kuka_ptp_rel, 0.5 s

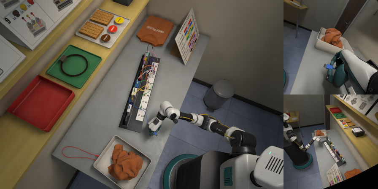R joints 18 31 109 71 -87 -28, 471 -222 80, -3 26 -97, 61 77 19, 5, tips 18 32 106, 19 59 108, 6 45 64, -10 43 57, -22 41 52. Torso joints 336. Base. Camera 518 130 1352, 7 -45 -89, -98 -19 2

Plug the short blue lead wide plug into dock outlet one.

PTP_REL {A1 3.97, A2 11.19, A3 -4.08, A4 11.38, A5 0.55, A6 -33.29}
GRIP(0.0)
SET_thumb({thumb_x 0.1, thumb_y 0.1, thumb_z 0.0})
SET_middle({middle_x 0.0, middle_y 0.2, middle_z -1.8})
